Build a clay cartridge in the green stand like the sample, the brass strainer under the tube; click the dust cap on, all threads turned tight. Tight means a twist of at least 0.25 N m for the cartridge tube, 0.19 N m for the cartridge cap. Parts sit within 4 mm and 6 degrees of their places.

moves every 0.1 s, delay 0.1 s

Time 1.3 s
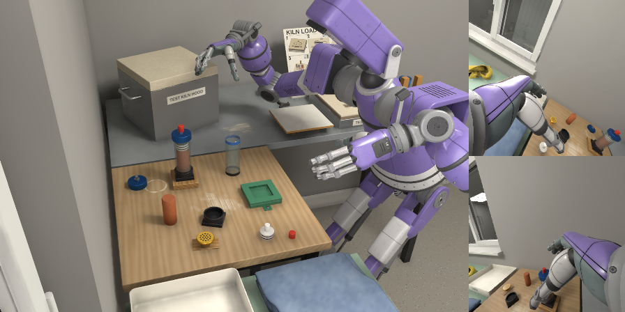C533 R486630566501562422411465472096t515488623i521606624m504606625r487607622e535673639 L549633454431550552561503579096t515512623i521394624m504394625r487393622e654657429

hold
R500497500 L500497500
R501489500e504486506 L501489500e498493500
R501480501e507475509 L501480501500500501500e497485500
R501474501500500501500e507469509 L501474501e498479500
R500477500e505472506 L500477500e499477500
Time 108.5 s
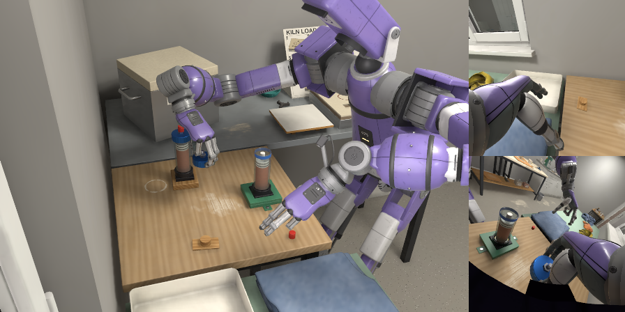C533 R478668505499600500568500427051t515512625i524578625m505577625r490543555e491650579 L524671444464587534569501572096t515509624i523397625m506397625r490460566e630617421

R511498502500494499500
hold
Rt501531493m501486496
hold
R500499500 L500499500
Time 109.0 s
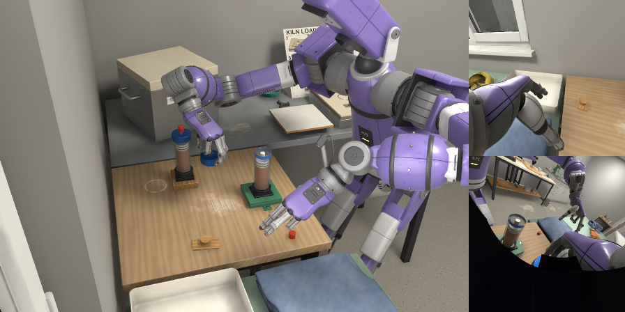C533 R481667506500600500572500430051t515512624i524578625m507578625r490543555e491651578 L524671444464587534569501572096t515509624i523397625m506397625r490460566e630617421

R500493500e502496497 L500493500500500501500e503506500
R500483500500500501500e504490495 L500484500e504509500
R500474500e505482493 L500475500e505505501
R500471500500500501500e505479493 L500471500499500501500e503500503
R500472500e506477494 L500471500e503495504
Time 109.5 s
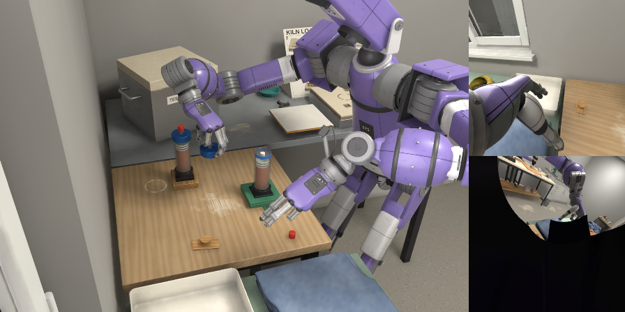C533 R481658506499600499572500430051t514512624i524578625m507578625r490543555e492644576 L524661444463587534569502572096t515509624i523397625m506397625r490460566e631619421

R500474500499500501500e507476496 L500474500e502492504
R500475500e508474497 L500475500e502489505
R500478501e508474497 L500478501e502489506
R500478500e509474497 L500479500e502489507
R500480500e510474496 L500481500e502492508
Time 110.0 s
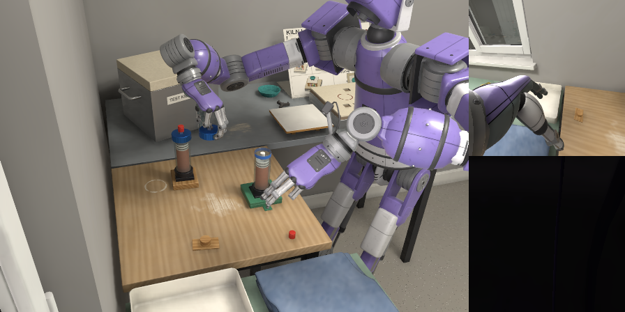C533 R481645506498600498572500430051t514512624i524578625m507578625r490543555e496631574 L524648444462587533569503572096t515509624i523397625m506397625r490460566e632614424

R500484500501500500500e512475495 L500485500e501495510
R500494500501500499500t503530494m499485496e514480495 L500494500501500499500e501500511
R500503500501500498500e510492495 L500503500501500498500e499509509
R500505500501500499500 L500506500e499510504
R500504500
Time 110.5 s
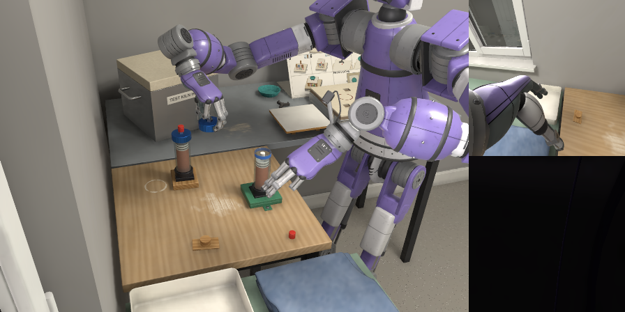C533 R481643506500600500572500431051t515512624i524578625m506578625r490543555e502624572 L524646444464587534569500572096t515509624i523397625m506397625r490460566e632615429

hold
hold
R510501502500493500500e499500504
R519505504500487500500e499500508
R526508505500483500500e498499511
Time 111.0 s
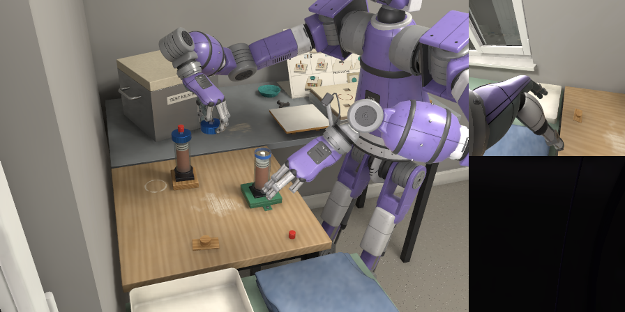C533 R485643507500600500578500437051t515512624i524578625m506578625r490543555e501624573 L524645444464587534569501572096t515509624i523397625m506397625r490460566e632615428

R528508506500481500500e498497512
R529510506500481500500e498496511
R528510506500481500500e498494510
R528511506500481499500e497492508
R528512506500481499500e497493506
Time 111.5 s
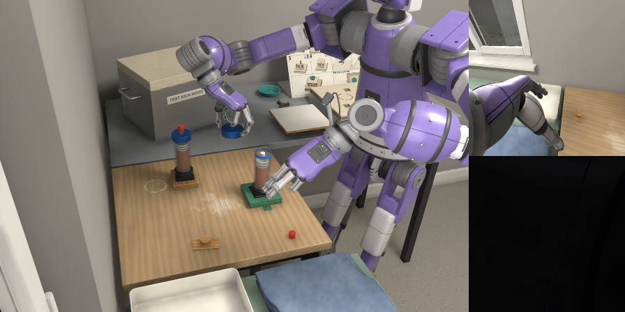C533 R499649510499600500594501467051t515512624i524578625m506578625r490543555e500622579 L524645444464587534569501572096t515509624i523397625m506397625r490460566e632615429

R527512506500482499500e498495504
R528513506500481500500e500501500
R529516506500481500500e502505498
R527517506500482499500e501502498
R522517505500486499500e501501498
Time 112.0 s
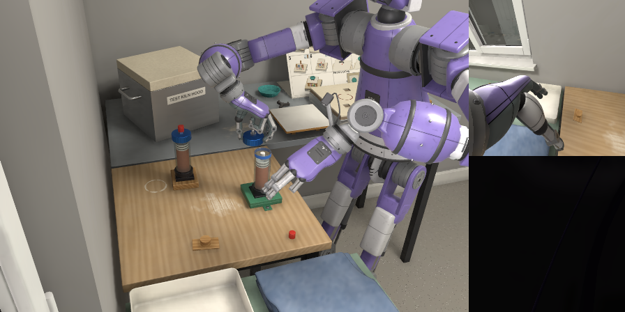C533 R514657513500600500600500500051t515512624i524578625m506578625r490543555e500622579 L524645444464587534569501572096t515509624i523397625m506397625r490460566e632615429

R514516503500491500500e501504498
R507509501500495500500
hold
hold
hold
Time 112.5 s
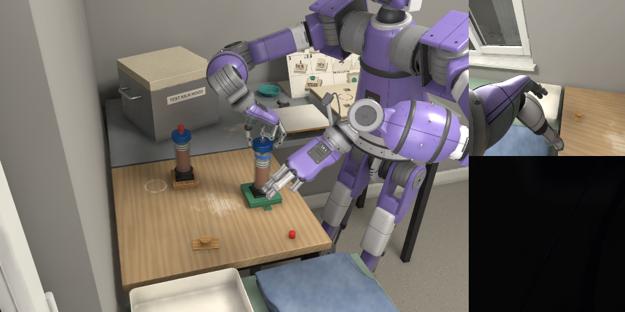C533 R518661513500600500600500509051t515512624i524578625m506578625r490543555e500623579 L524645444464587534569501572096t515509624i523397625m506397625r490460566e632615429

R500503500500500501500
R501507500500500502500
R502508500
R501507500
R500507500
R500507500
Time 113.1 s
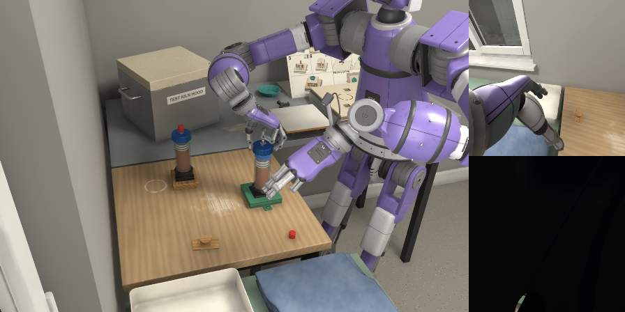C533 R518664513498600500600502509051t515512624i524578625m506578625r490543555e501625579 L524645444464587534569501572096t515509624i523397625m506397625r490460566e632615429

R500505500
hold
hold
R500501500500514500500
R499501500500529500500
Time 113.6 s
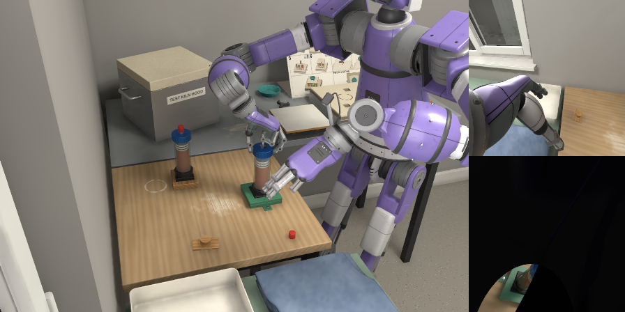C533 R518666513498600500600502502051t515512624i524578625m506577625r490543555e501625581 L524645444464587534569501572096t515509624i523397625m506397625r490460566e632615429

R499501500500543500500
R499502500501552500500e504499545
R499502500500558500500
R499502500500558500500
R499501500500558500500
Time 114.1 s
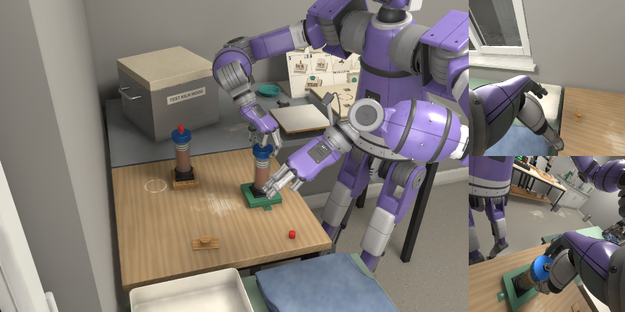C533 R518666513498600502564503423050t515512624i524578625m506577625r490543555e503625601 L524645444464587534569501572096t515509624i523397625m506397625r490460566e632615429

R499501501500556500500e509502529
R499502501499556500500e510511519
R499502501499555500500
R500502501500557500500
R500502501500557500500
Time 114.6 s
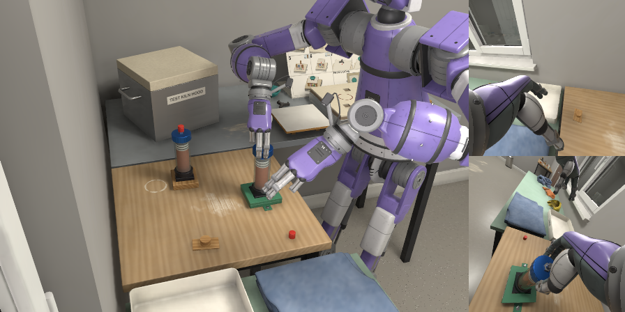C533 R517666513501600502472502404050t514512624i524578625m506578625r490543555e507630608 L524645445464587534569501572096t515509624i523397625m506397625r490460566e632615428

R500501501500559500500e503526463
R500501501500558500500
R500501501500549500500t504531494i498485498e505522453
R501501500501536500500e499506462
R501501500501527500500e485477471
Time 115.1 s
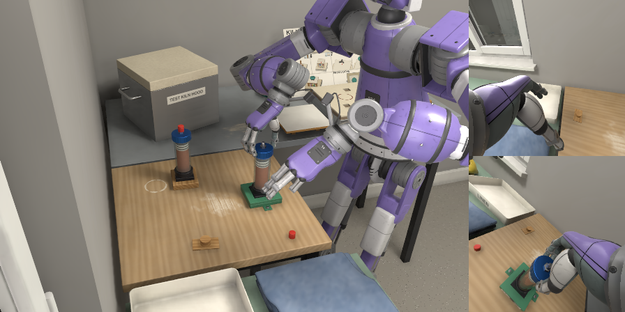C533 R517666513502600500408502461050t514512624i523578625m506578625r490543555e508640588 L524645444464587534569501572096t515509624i523397625m506397625r490460566e632615428

R500501501501517501500e483471482
hold
hold
hold
R500500500500500500500
hold
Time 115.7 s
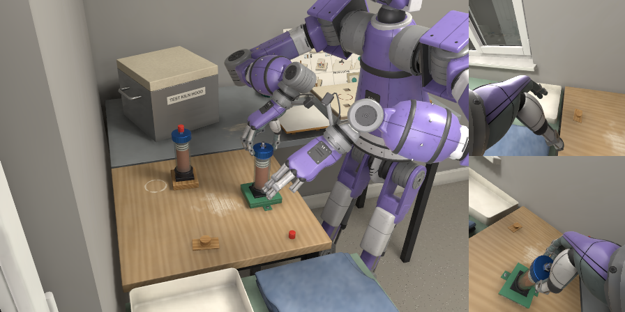C533 R517666514502600500403502476051t515512625i523578625m506577625r490543555e504633584 L524645444464587534569501572096t515509624i523397625m506397625r490460566e632615429

hold
hold
R500500500
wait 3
Rt503529494m500486496
R500501500500499500500t501514498i499493499m500493498
R500502500500497500500t500499500i500501500m500500501e496492503
R501501500500487500500m500501500e493483513
R501501500500475500500t500499500i500502500m500502500
R501501500500461499500t500499500i500502500m500502499
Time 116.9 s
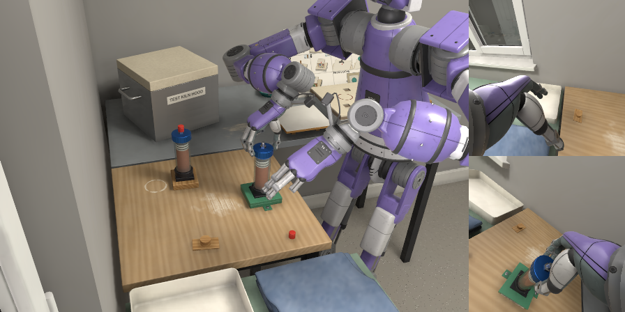C533 R517666513501600501409501459055t515510624i523580625m506580625r490543555e502628589 L524645444464587534569501572096t515509624i523397625m506397625r490460566e632615429

R501501500500450500500t500497500i500503500m500503500
R500499500499443500500t500496500i500506500m500506500r500498504
R500499500499442500500t500498500i500504500r500497506
R499499500498447499500m501503500r500497507
R499499500498452499500t500501500r500499506e498473514
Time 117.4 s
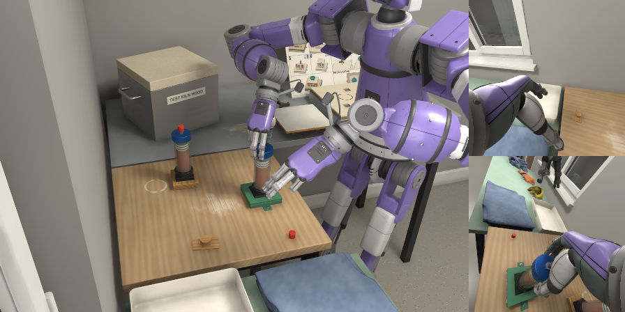C533 R518666514500600502479502402064t515507624i523586625m506586625r490540561e503617609 L524645445464587534569501572096t515509624i523397625m506397625r490460566e632615429

R499499500498453499500
R498498500499455500500r500501502
R499499499499455499500r500501501
R499500499500450499500
R500500499500445500500r500500501
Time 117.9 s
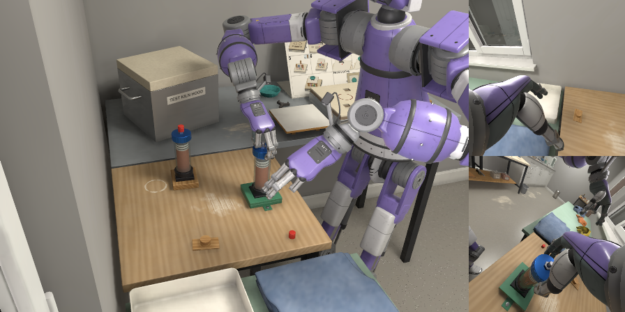C533 R517666514500600501558501419064t515507624i523586625m507586625r490540565e500612605 L524645445464587534569501572096t515509624i523397625m506397625r490460566e632615428

R501499499499442500500e491504455
R501499499500443500500
R501499500500442500500
R501500500501443500500e500499447
R500500500501449500500
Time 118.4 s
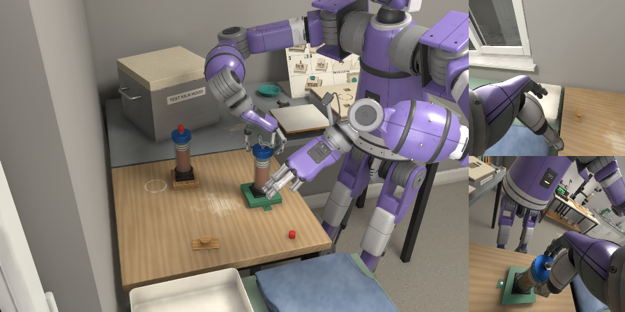C533 R518666513501600499600499508064t515507624i523586625m507586625r490540566e498614580 L524645444464587534569501572096t515509624i523397625m506397625r490460566e632615428

R499499500501459501500
R500501500501475501500
R500500500
hold
R500500501500500500500
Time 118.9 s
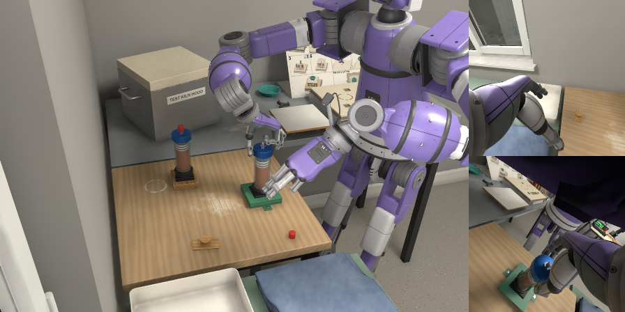C533 R518666513500600500590499545064t515507624i523586625m507586625r490540566e499613570 L524645444464587534569501572096t515509624i523397625m506397625r490460566e632615429

hold
R500500500
Rt500503500i500498500m500497500
Rt500505500i500496500m500495500
R500500500500501501500i500495500m500495500
R500500500500502500500t500504500i500495500m500495500
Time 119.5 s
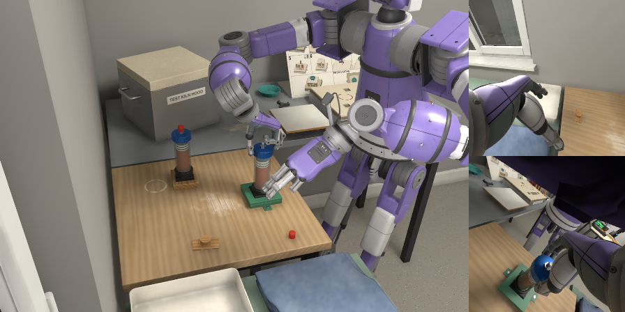C533 R518666513500600500590500544056t515511624i523582625m507582625r490540566e499613570 L524645444464587534569501572096t515509624i523397625m506397625r490460566e632615429

R500500500500502500500t500504500i500495500m500495500
Rt500502500i500499500m500499500
R500500500500502500500t500508499i500497499m500497499r500500498
R500500500500504500500t501514498i500495499m499494498r500500497
R500500500500508500500t501514498i499493499r500500497
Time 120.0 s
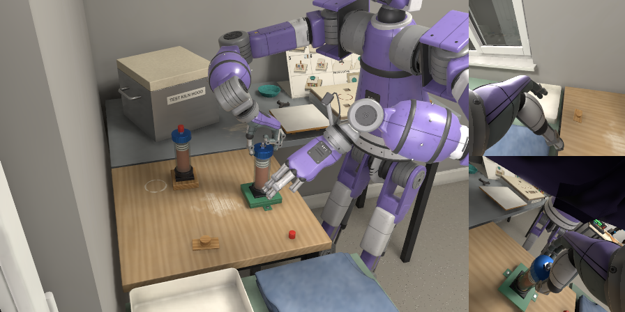C533 R518666513500600500591500540052t515513624i524581625m506580625r490540564e498614572 L524645444464587534569501572096t515509624i523397625m506397625r490460566e632615429

R501500500500519500500t502515499i499492500m500492499r500500497e497498515
R501500500500531500500r500500497
R500500500500542500500r500500497
R500501500500550500500t501516498r500500497
R500501500499554500500e503498550
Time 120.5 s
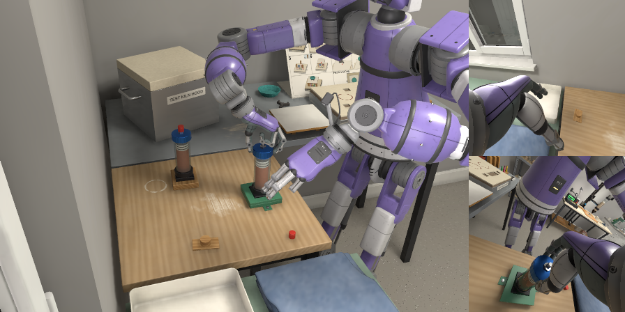C533 R518666513500600501598500482052t515513625i524580626m507580625r490540560e498614586 L524645444464587534569501572096t515509624i523397625m506397625r490460566e632615428

R500501500499554500500r500501497
R500501500500555500500
R500501500500554499500
R500501500499552499500t502516498r500501499
R500501500499548500500
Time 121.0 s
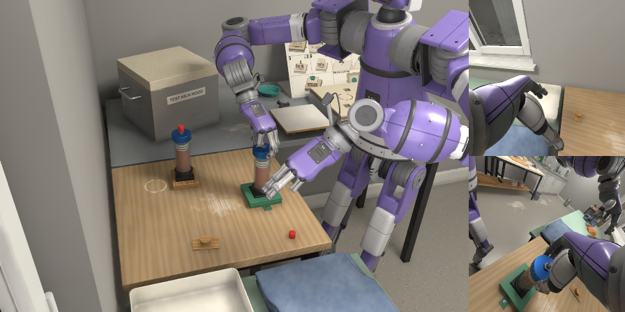C533 R517666513500600500542500409052t515513625i524580626m507580625r490542557e501611607 L524645444464587534569501572096t515509624i523397625m506397625r490460566e632615429

R500501500500546500500
R500501500500546500500
R500501500500547500500
R500501500500551500500
R500501500500555500500
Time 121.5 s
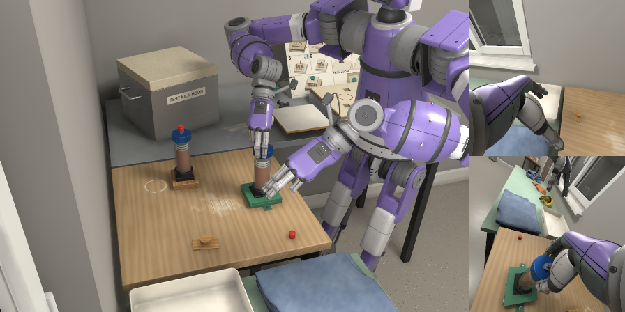C533 R518666514500600500461500408052t515513624i524580626m507580625r490542556e502616608 L524645444464587534569501572096t515509624i523397625m506397625r490460566e632615429

R499501500500556500500e494524454
R499501500500554500500
R500501500501547501500
R500500500502537501500e501512456
R500500500502521501500
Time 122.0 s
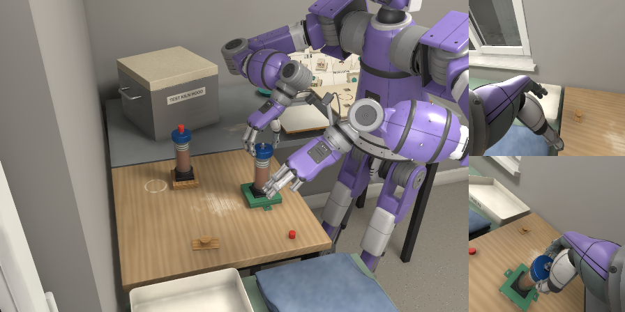C533 R518666514500600499405500469052t515513624i524580626m507580625r490542556e501626585 L524645444464587534569501572096t515509624i523397625m506397625r490460566e632615428

Rt504516498r500501500
R500501500501501500500
hold
Rt501510499i499495499m500495499
R500500500500499500500t500502500i500499500m500499500e498494500
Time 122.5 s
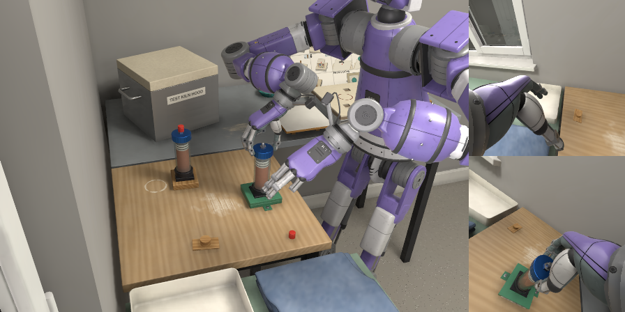C533 R517666514500600500403500475052t516513625i524580626m507580625r490543556e501626583 L524645445464587534569501572096t515509624i523397625m506397625r490460566e632615429

R500500500500495500500t499499500i500501500m500501500e495488504
R500500500500485500500t500499500i500501500m500502500e494483514
R500501500500473500500t500498500i500502500m500502500
R500500500500459500500t500498500i500503500m500502500
R500500501500448500500t500496500i500504500m500504500r500499502
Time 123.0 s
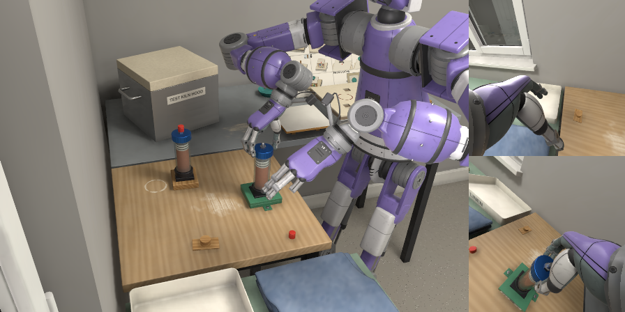C533 R518666513500600500418500443058t516510625i524583626m507582626r490543556e499619593 L524645444464587534569501572096t515509624i523397625m506397625r490460566e632615428

R500500501500442499500t499497500r500498506
R500500501500444499500t499499500r500497507
R499499500499449499500r500499506
R499499499499453499500r500500504
R499499499499457499500
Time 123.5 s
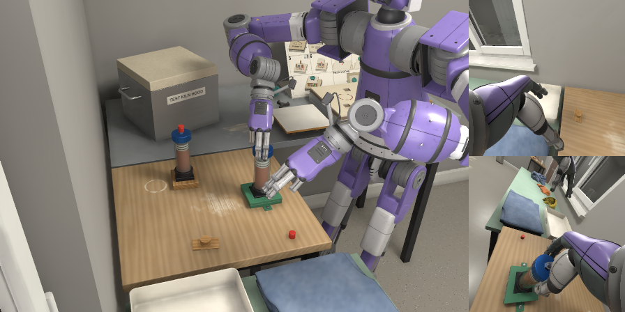C533 R518666514500600501499501400063t515508625i524586626m507586626r490541564e502610610 L524645444464587534569501572096t515509624i523397625m506397625r490460566e632615428

R499500500499457500500
R499500500499455500500
R499500499500452500500
R500499499500448499500e492504464
R501499499500444499500
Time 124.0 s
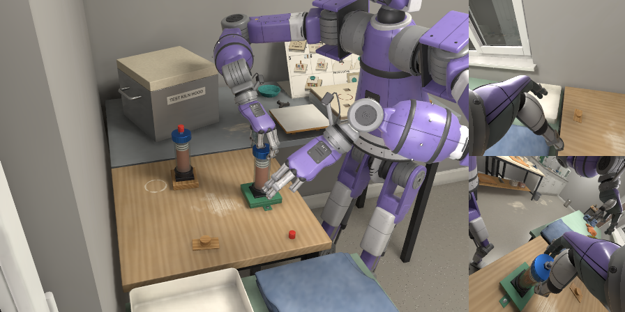C533 R517666514500600501572500431063t515508625i524586626m507586626r490541565e499610601 L524645445464587534569501572096t515509624i523397625m506397625r490460566e632615428

R501499499499442500500
R501501500500443500500e496503448
R501500500501444500500
R501500499501449500500e500492452
R500501500500457501500
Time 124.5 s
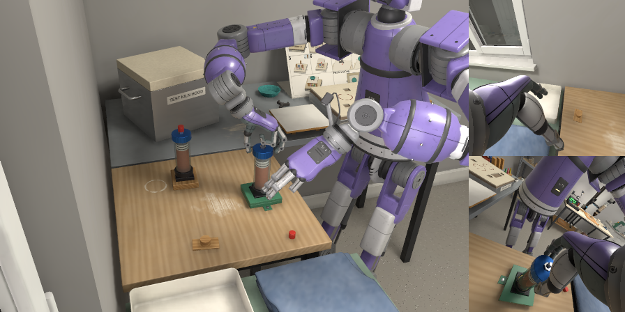C533 R518666513501600500597499522063t515508625i524586626m507586626r490541565e497610576 L524645444464587534569501572096t515509624i523397625m506397625r490460566e632615429

R499500500500474501500
R500500501501489501500
hold
hold
R500500500500501500500t500501500i500498500m500498500
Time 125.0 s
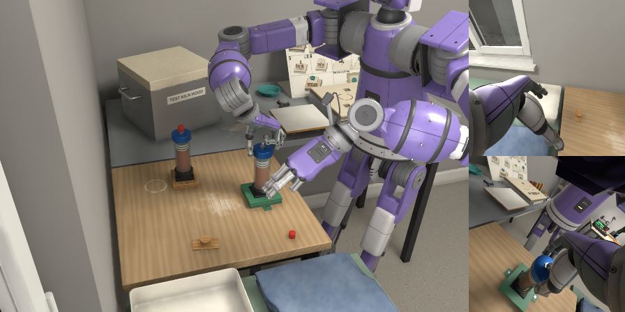C533 R518666514500600501589500545063t515508625i524586626m507586626r490541565e498609570 L524645444464587534569501572096t515509624i523397625m506397625r490460566e632615428

Rt500504500i500495500m500495500
R500500500500502500500m500495500
Rt500504500i500495500m500495500
R500500500500502500500t500504500i500495500m500495500
R500500500500502500500t500501500i500499500m500499500
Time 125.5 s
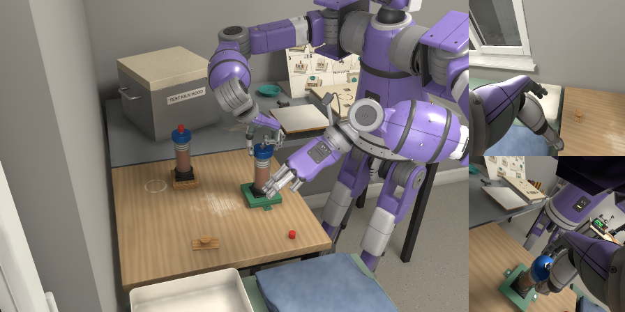C533 R518666514500600501590500543054t515511625i524580626m507581626r490541565e498610571 L524645444464587534569501572096t515509624i523397625m506397625r490460566e632615428

R500500500500504500500t501506500i500498500m500497499
R501500500500508500500t501512499i499495499m500495498r500500497
R501500500499519500500t501515498i499493499m499493498
R501500500499531500500r500500497e498499526
R500500500500543500500t501515498i499493499m500492499r500500497
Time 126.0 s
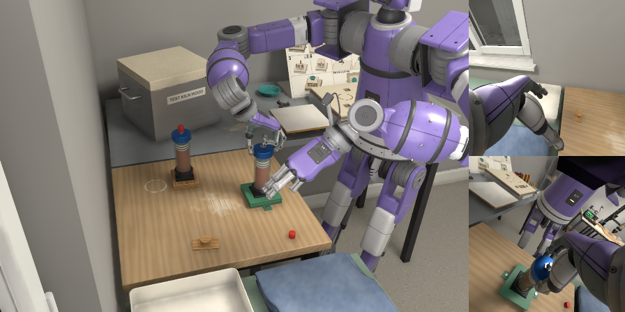C533 R518666514500600500599500517052t515513624i524579625m506580625r490541562e497610577 L524645444464587534569501572096t515509624i523397625m506397625r490460566e632615428

R500500500500550500500
R500500500500554500500r500500497e502498549
R499500500500554500500
R499500499499553500500r500501497
R499500500499553500500e507491538
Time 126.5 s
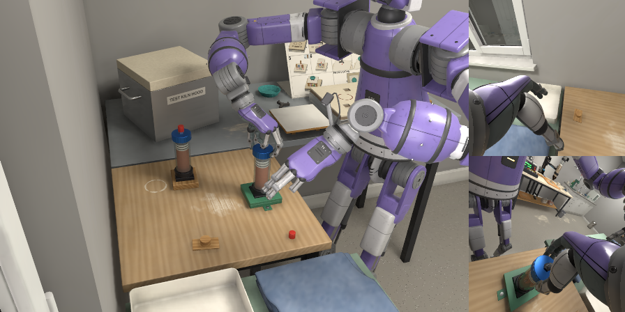C533 R518666513500600501572501431052t515512624i524579625m507580625r490541558e499609600 L524645444464587534569501572096t515509624i523397625m506397625r490460566e632615429

R500500500499548500500
R500500500500545499500r500501499
R500500500500543499500
R500501500500544500500
R500501500500544500500
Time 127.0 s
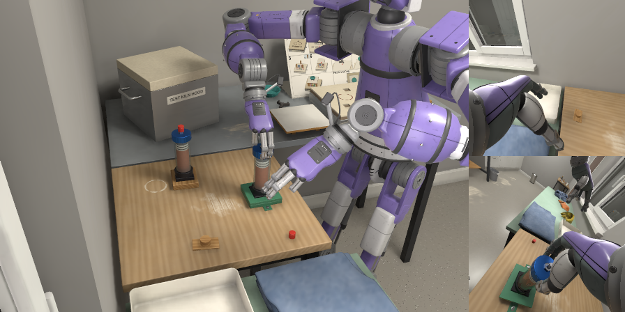C533 R518666513500600500499500400052t514513624i524579625m507580625r490543556e501607610 L524645444464587534569501572096t515509624i523397625m506397625r490460566e632615428

R499500500500548500500
R499500500500553500500
R499500500500556500500
R499500500500555501500
R500500500501550501500
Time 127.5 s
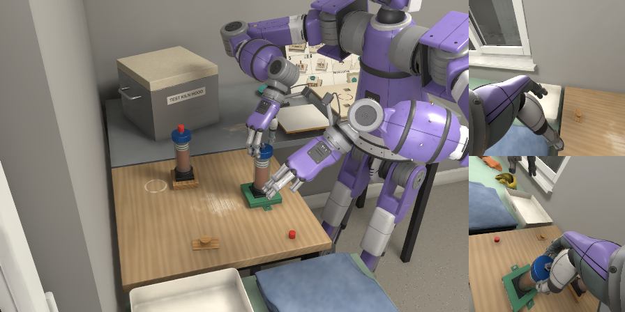C533 R517666513501600499421500439052t514513624i524579625m507580626r490543556e499617595 L524645444464587534569501572096t515509624i523397625m506397625r490460566e632615428

R500500500501542501500e500513451
R500500500501526500500t503515498m499492498r500501499
R500500500501512500500
R500500501
hold
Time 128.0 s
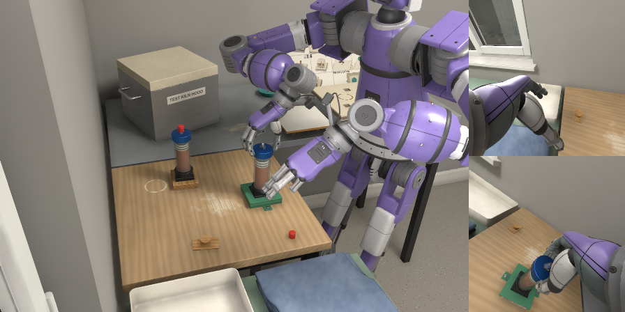C533 R517666514500600499403500476052t515513624i524580625m506580625r490544555e499621582 L524645444464587534569501572096t515509624i523397625m506397625r490460566e632615428

Rt501513499i499494500m500493499
R500500500501499500500t500505500i500497500m500497500
R500500500501498500500t499500500i500501500m500501500
R500500500500489500500t500499500e498492510
R500500500500478500500t500499500i500502500m500502500
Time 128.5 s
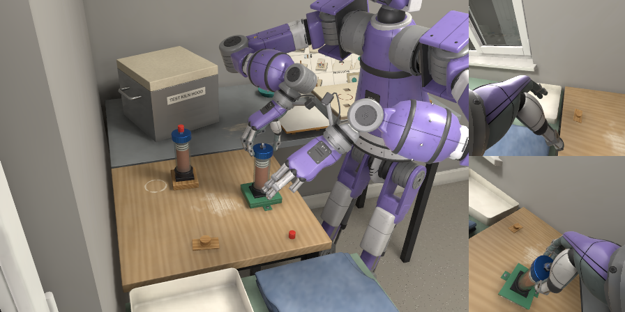C533 R517666513500600500405500470055t516511624i524581625m506581626r490544555e499620584 L524645444464587534569501572096t515509624i523397625m506397625r490460566e632615428

R500500501500464500500t500498500i500502500m500502500
R500500501500451500500t500496500i500504500m500504500r500500501
R500500501500444500500r500498505e506477554
R501500501500442499500t499498500r500499505
R501500500499448499500i500501500r500499505e506477529
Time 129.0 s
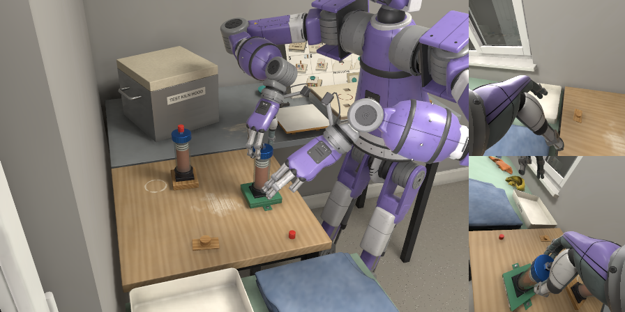C533 R518667514499600501458501409063t515507625i524585625m506585626r490542559e500610606 L524645445464587534569501572096t515509624i523397625m506397625r490460566e632615428

R499499499499453499500t500501500r500499505
R499499499499457499500t500501500r500499504
R498500500499458499500r500499503
R499500500499459499500r500499502
R499499499500457500500e494497481
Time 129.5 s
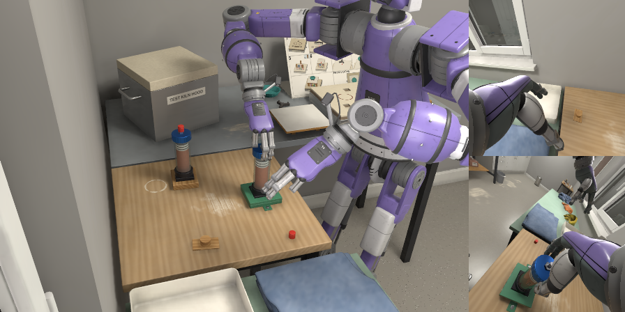C533 R517667514500600500534500406063t515508624i524585625m506585626r490540565e500604608 L524645444464587534569501572096t515509624i523397625m506397625r490460566e632615429

R500499499500454500500
R500499499500450500500
R501501499500447499500e492506459
R501500499500445499500
R501500500500444500500
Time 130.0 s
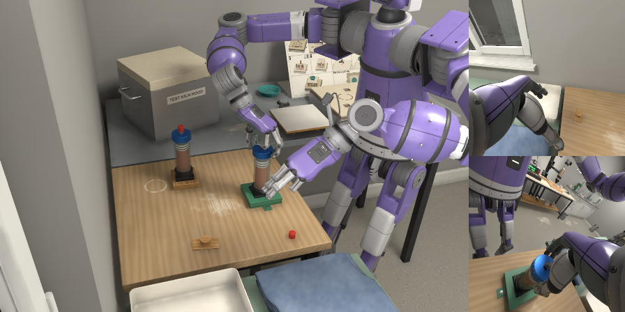C533 R517666513501600500595499467063t515508625i524585625m506585626r490540566e497606590 L524645445464587534569501572096t515509624i523397625m506397625r490460566e632615428

R501499500500444500500e500500449
R501500500500449501500
R500500500501459501500
R500500500501475501500
hold
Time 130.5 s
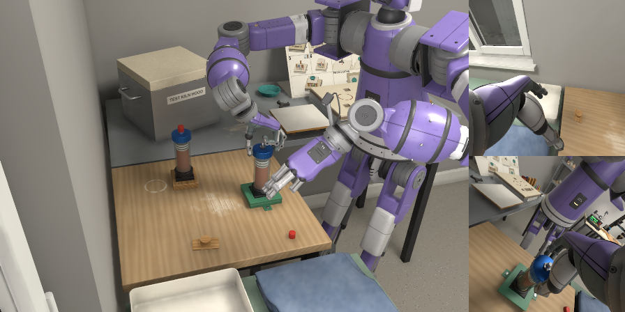C533 R518666513501600500590499544063t515508625i524585625m506585626r490540566e497606570 L524645444464587534569501572096t515509624i523397625m506397625r490460566e632615428

hold
R499501500500500500500
hold
R500500500
Rt500502500i500497500m501497500
